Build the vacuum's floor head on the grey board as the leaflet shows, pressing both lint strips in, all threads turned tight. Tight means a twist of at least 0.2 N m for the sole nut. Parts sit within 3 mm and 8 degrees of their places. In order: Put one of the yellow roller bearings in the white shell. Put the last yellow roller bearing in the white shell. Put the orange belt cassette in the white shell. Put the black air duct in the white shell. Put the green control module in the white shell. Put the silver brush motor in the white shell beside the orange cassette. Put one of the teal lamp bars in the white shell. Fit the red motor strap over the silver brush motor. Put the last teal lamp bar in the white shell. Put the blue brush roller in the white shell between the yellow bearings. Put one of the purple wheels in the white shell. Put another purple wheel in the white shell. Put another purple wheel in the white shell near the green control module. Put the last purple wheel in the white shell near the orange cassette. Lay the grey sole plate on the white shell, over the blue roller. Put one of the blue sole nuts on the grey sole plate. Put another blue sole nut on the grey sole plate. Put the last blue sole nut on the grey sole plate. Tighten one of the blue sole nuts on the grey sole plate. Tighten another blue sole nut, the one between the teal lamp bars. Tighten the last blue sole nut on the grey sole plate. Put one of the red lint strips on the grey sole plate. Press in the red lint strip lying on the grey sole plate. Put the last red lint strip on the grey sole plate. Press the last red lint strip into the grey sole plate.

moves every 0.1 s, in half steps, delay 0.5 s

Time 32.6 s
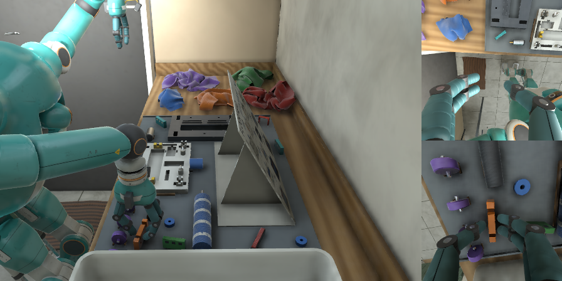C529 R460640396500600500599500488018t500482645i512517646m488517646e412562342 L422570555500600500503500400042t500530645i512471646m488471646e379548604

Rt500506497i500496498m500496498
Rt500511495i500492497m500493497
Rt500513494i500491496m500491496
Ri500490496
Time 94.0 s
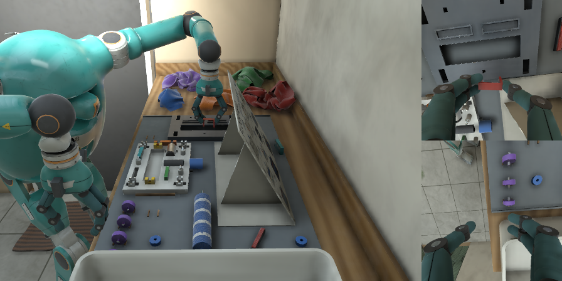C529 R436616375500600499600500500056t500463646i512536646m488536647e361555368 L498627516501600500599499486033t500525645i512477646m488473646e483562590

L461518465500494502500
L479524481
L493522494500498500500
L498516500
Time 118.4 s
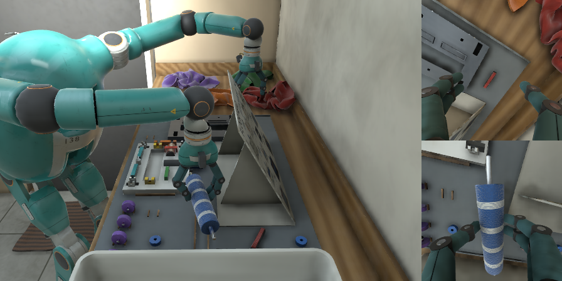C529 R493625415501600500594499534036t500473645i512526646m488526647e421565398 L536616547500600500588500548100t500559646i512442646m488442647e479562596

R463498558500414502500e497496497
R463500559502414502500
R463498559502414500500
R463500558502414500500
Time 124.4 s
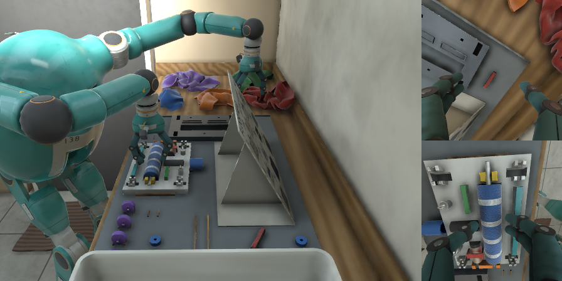C529 R457632466500600504400500499044t500469645i512530646m488530647e421571398 L536616548500600500588500548100t500559646i512442646m488442647e479562596

R480502414498588502500t500506498i500495499m500495498
R479504416500584502500t500501500i500497500m500498500
R480508420500580502500t500504499i500496499m500496499
R484512433498568502500t500499501i500500501m500501501e454494476
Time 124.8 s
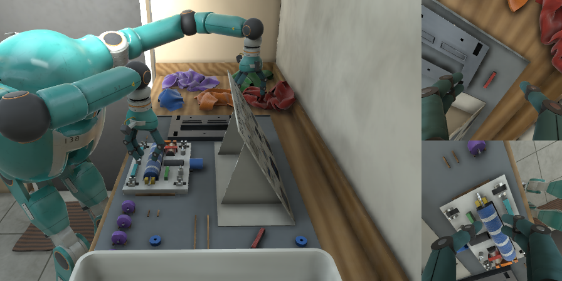C529 R455625453501600503410500544032t500475645i512524646m488523647e413565389 L536616547500600500588500548100t500559646i512442646m488442647e479562596

R489518446498556502500t500504499i500497499m500497499e465496482
R493522466500536502500t500498501i500501500m500502500
R496528483500520502500m500501501
R499520494m500502501
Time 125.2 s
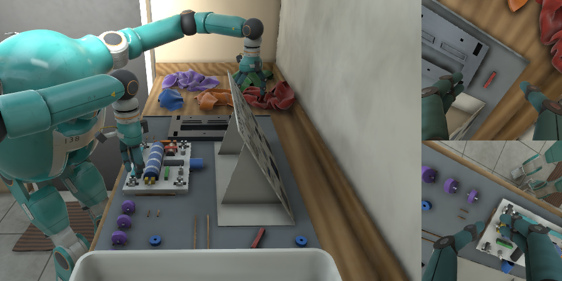C529 R451625434501600501456500590024t500480644i512521646m488520646e399564378 L536616548500600500588500548100t500559646i512442646m488442647e479562596

R500512500500502500500
hold
hold
hold
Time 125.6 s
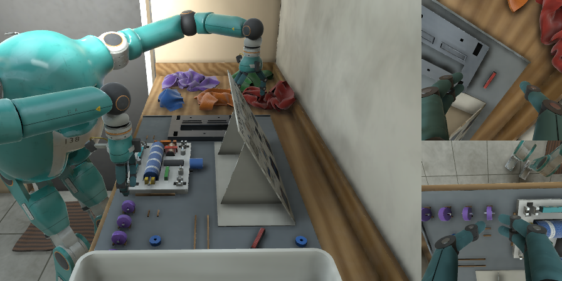C529 R448629422500600500497500600021t500481644i512519646m488518646e391564374 L536616548500600500588500548100t500559646i512442646m488442647e479562596

R500514500500492500500
R498528500500488500500
R498532500500492500500
R500526502500496500500
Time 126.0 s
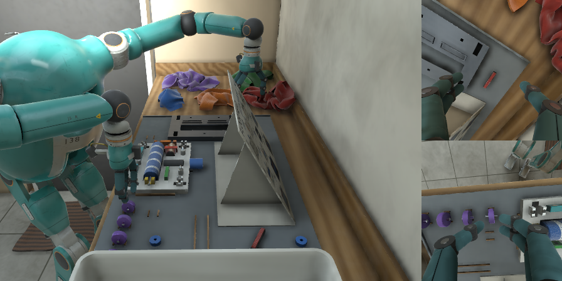C529 R448632421500600500501500600025t500478645i512521646m488520647e391566374 L536616548500600500588500548100t500559646i512442646m488442647e479562596

R500514500
hold
hold
hold
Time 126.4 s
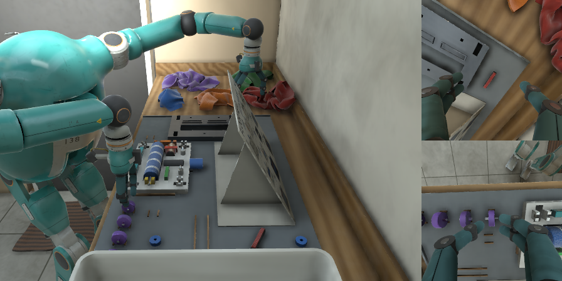C529 R448635421500600500496500600025t500478645i512521646m488520647e391567373 L536616548500600500588500548100t500559646i512442646m488442647e479562596

Rt500504500i500496500m500495500
hold
Rt500504500m500495500
Rt500504500i500496500m500495500
Rt500504500m500495500
Rt500504500i500496500m500495500
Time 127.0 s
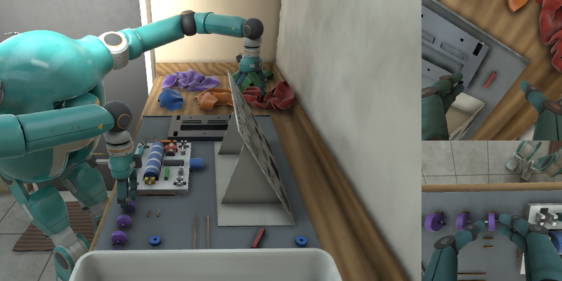C529 R448638421500600500495500600025t500478645i512521646m488520647e391569373 L536616548500600500588500548100t500559646i512442646m488442647e479562596

Rt500504500i500496500m500495500
Rt500499500m500498500
R500502500t500501499i500501500
Rt500505498i500498499m500496498
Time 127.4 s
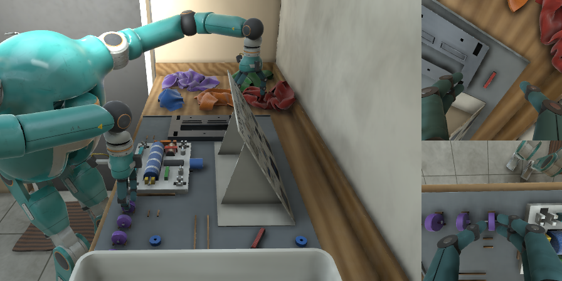C529 R448638421500600500495500600016t500483645i512517646m488515647e391569373 L536616548500600500588500548100t500559646i512442646m488442647e479562596

Rt500509497i500496498m500494497
Rt500509497i500494498m500494497
Rm500493497
hold
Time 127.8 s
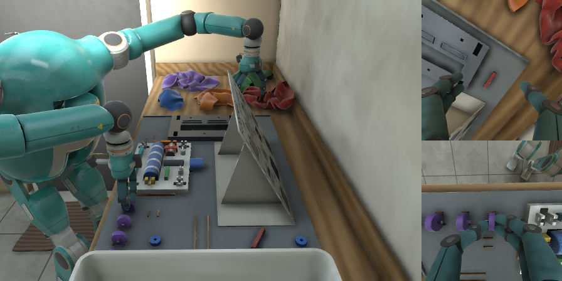C529 R448638421500600500495500600010t500485646i512513646m488511647e391569373 L536616548500600500588500548100t500559646i512442646m488442647e479562596

hold
R500478502
R501456506
R500436527
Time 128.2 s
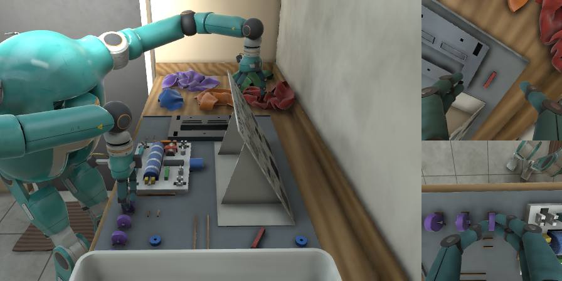C529 R448638421500600500495500600008t500487645i512513646m488511647e391569373 L536616548500600500588500548100t500559646i512442646m488442647e479562596

R499430551e525460518
R499442580500502500500e543464528
R501462600e563478540
R499480610e573486551
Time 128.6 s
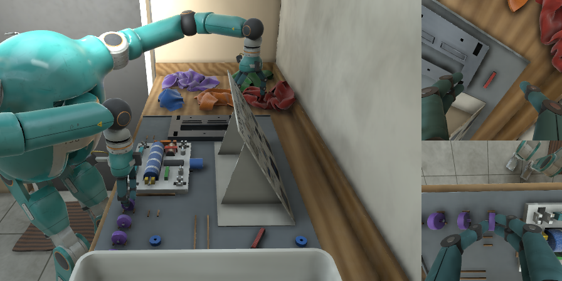C529 R448635421500600500495500600008t500487645i512513646m488511646e391569373 L536616548500600500588500548100t500559646i512442646m488442647e479562596

R498490614500502500500e574486557
R498498614
R498500614
R500500615
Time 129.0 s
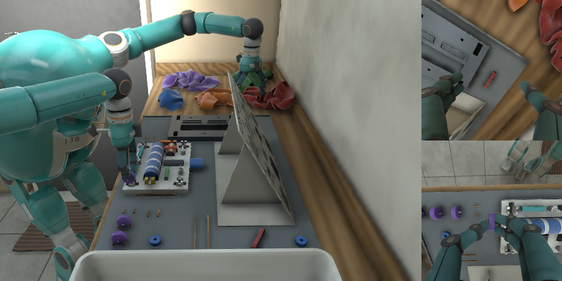C529 R447622435500600500495500600008t500487645i512513646m488511646e396561377 L536616548500600500588500548100t500559646i512442646m488442647e479562596

R500500615
R497504608502502500500
R497508598e544496581
R498514584500502498500
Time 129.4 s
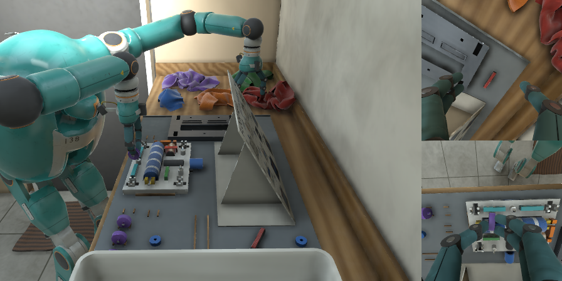C529 R446620460500600499496501600008t500487645i512513646m488511646e413558390 L536616548500600500588500548100t500559646i512442646m488442647e479562596

R500518566
R499524541
R498528518
R499524504
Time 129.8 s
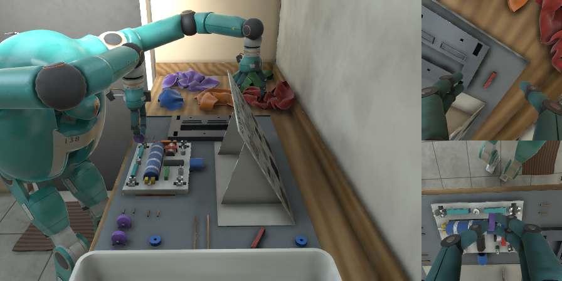C529 R445621484499600500497500600008t500487645i512513646m488511646e427558409 L536616548500600501588500548100t500559646i512442646m488442647e479562596

R502514500
R500508500
R500506500
R500504500
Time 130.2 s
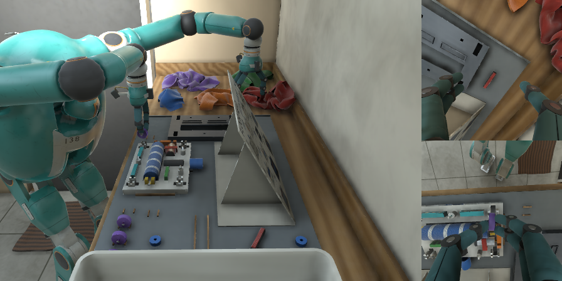C529 R444625497500600499498501600008t500487645i512513646m488511646e432559423 L536616548500600500588500548100t500559646i512442646m488442647e479562596

R500502500
R500502500
hold
hold
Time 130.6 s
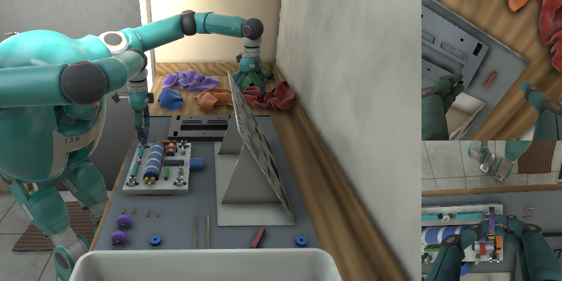C529 R444628497500600500498500600008t500487645i512513646m488511646e433562424 L536616548500600500588500548100t500559646i512442646m488442647e479562596

hold
R500504502496500501500
R499506504492498500500
R500506502
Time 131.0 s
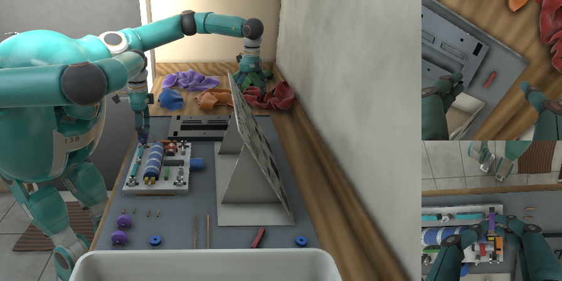C529 R444629497500600500498500600008t500487645i512513646m488511646e433562424 L536616548500600500588500548100t500559646i512442646m488442647e479562596

R500504500498500500500
R500504500
R500506500
R500508500
R500508500
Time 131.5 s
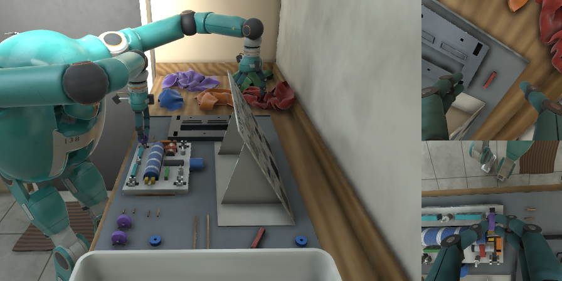C529 R444630497500600497497503600008t500487645i512513646m488511646e434562426 L536616548500600500588500548100t500559646i512442646m488442647e479562596

hold
hold
hold
R498512500
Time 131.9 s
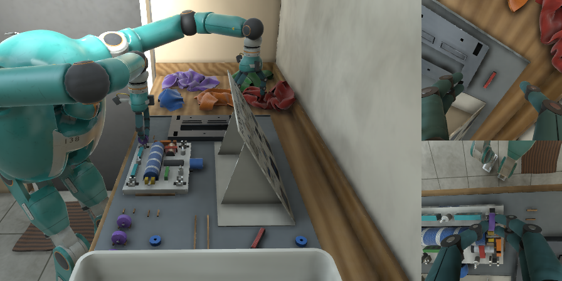C529 R444631497500600496497504600008t500487645i512513646m488511646e434562426 L536616548500600500588500548100t500559646i512442646m488442647e479562596

R498522500
R500518500
R500508500
R500504500
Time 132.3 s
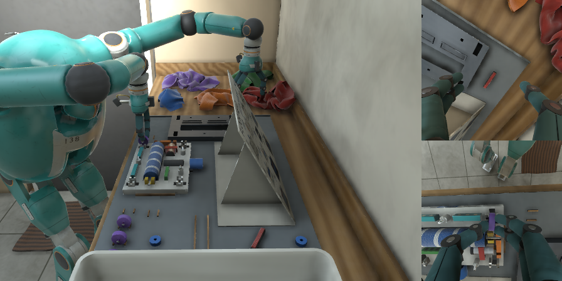C529 R444632497500600496497504600008t500487645i512513646m488511646e434563426 L536616548500600500588500548100t500559646i512442646m488442647e479562596

hold
hold
R500504498t500503499i500497499m500496499
Rt500501500i500500501m500500501
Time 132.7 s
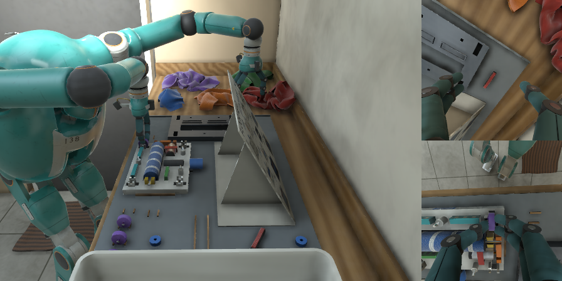C529 R444635497500600496497504600008t500487645i512513646m488511646e434565427 L536616548500600500588500548100t500559646i512442646m488442647e479562596

Rt500499500i500502500m500502500
Rt500498500i500503500m500503500
Rt500497500i500504500m500504500
Ri500504500
Rm500504501
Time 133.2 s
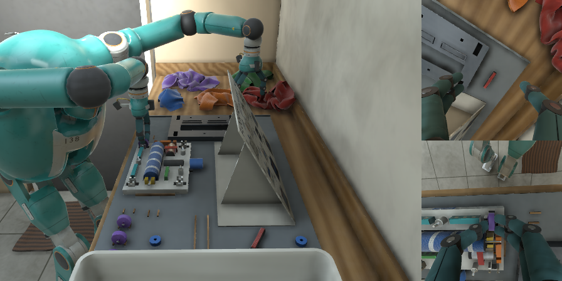C529 R444635497500600496497504600008t500486645i512512646m488511646e434565426 L536616548500600500588500548100t500559646i512442646m488442647e479562596

Ri500504501m500505501
Rt500500499i500502500
Ri500499500m500506502
Ri500499500m500506502
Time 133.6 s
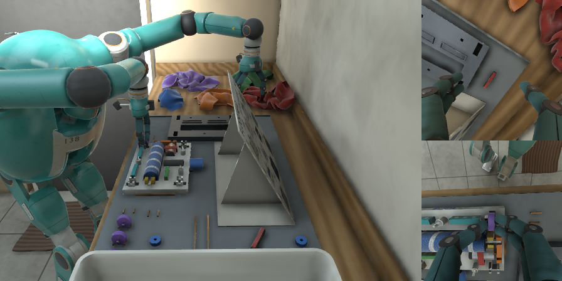C529 R444635497500600496497504600013t500484645i512514645m488512646e434565426 L536616548500600500588500548100t500559646i512442646m488442647e479562596

Rm500506502
Rm500507502
R500490500t500496501i500503501m500512503
R499468494m500514503
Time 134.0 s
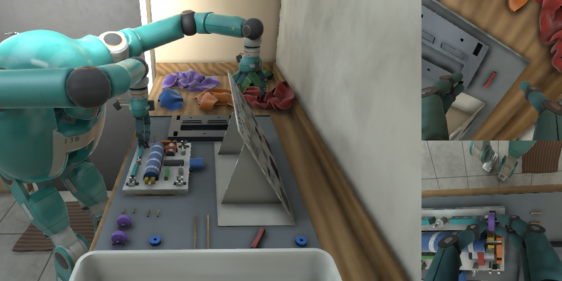C529 R444635497500600496497504600015t500483645i512517646m488513645e434565426 L536616548500600500588500548100t500559646i512442646m488442647e479562596

R500454469i500503501m500506501e486466470
R503456429i500502500m500498499
R504468396502500500500t500499500
R501482382m500496499
R502494376502502500500
R502498376
